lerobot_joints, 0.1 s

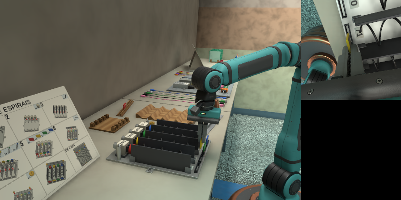R joints -35 -9 111 0 78 136, 474 284 942, 0 -1 -100, 98 -20 0, 3. Base. Camera 543 1214 1348, 13 -95 -27, -99 -14 2
{"j1.pos": -34.6, "j2.pos": -8.8, "j3.pos": 110.6, "j4.pos": -0.3, "j5.pos": 78.3, "j6.pos": 136.3, "grip.pos": 2, "forward.pos": 0.0, "left.pos": 0.0, "turn_left.pos": 0.0}

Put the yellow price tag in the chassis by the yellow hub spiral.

{"j1.pos": -35.1, "j2.pos": -8.4, "j3.pos": 113.3, "j4.pos": -0.1, "j5.pos": 75.0, "j6.pos": 137.3, "grip.pos": 0, "forward.pos": 0.0, "left.pos": 0.0, "turn_left.pos": 0.0}
